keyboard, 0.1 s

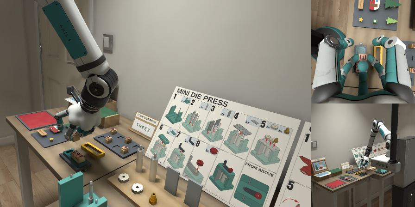R -240 329 603, -44 83 34, 90 43 9, 42, tips 0 -49 146, 47 -15 147, 11 14 149, 12 -17 93, -17 -6 149. Base. Camera 425, 3 30 95, 99 -11 0

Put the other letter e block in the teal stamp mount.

> a3 f6 s1 e1 j1 x15
